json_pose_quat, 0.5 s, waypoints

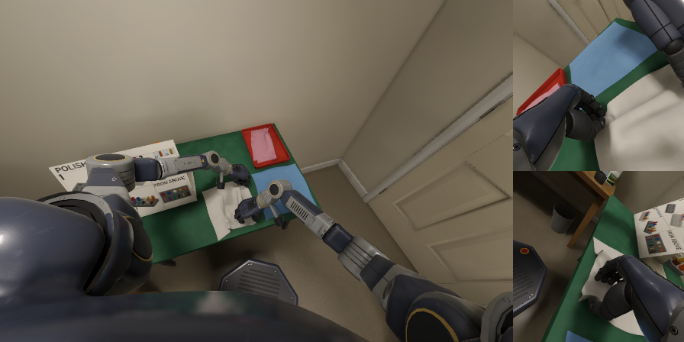R 335 97 14, -1 3 -100, -42 91 3, 37, tips 16 27 123, 21 76 125, 4 81 125, -13 84 122, -28 86 109. L 498 173 16, 0 -1 -100, -43 90 -1, 0, tips 17 -45 121, 21 -59 125, 4 -55 124, -12 -53 122, -27 -54 109. Base. Head 12 56. Camera 103 17 755, 55 12 -83, 21 -98 0
{"right": {"position": [0.335, 0.097, 0.014], "rotation": [0.003, 0.214, -0.977, -0.015], "gripper": 0.037, "thumb": [0.016, 0.027, 0.123], "index": [0.021, 0.076, 0.125], "middle": [0.004, 0.081, 0.125], "ring": [-0.013, 0.084, 0.122], "little": [-0.028, 0.086, 0.109]}, "left": {"position": [0.498, 0.173, 0.016], "rotation": [0.002, -0.219, 0.976, -0.004], "gripper": 0.000, "thumb": [0.017, -0.045, 0.121], "index": [0.021, -0.059, 0.125], "middle": [0.004, -0.055, 0.124], "ring": [-0.012, -0.053, 0.122], "little": [-0.027, -0.054, 0.109]}, "base": [0.000, 0.000, 0.000], "head": [0.210, 0.977]}

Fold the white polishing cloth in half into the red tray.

{"right": {"position": [0.332, 0.101, 0.012], "rotation": [0.003, 0.214, -0.977, -0.014], "gripper": 0.054, "thumb": [0.015, 0.012, 0.125], "index": [0.021, 0.080, 0.125], "middle": [0.004, 0.079, 0.125], "ring": [-0.013, 0.079, 0.122], "little": [-0.028, 0.081, 0.109]}, "left": {"position": [0.498, 0.172, 0.015], "rotation": [0.001, -0.219, 0.976, 0.000], "thumb": [0.017, -0.056, 0.117], "index": [0.020, -0.048, 0.121], "middle": [0.004, -0.052, 0.123]}, "base": [-0.001, 0.000, 0.000]}
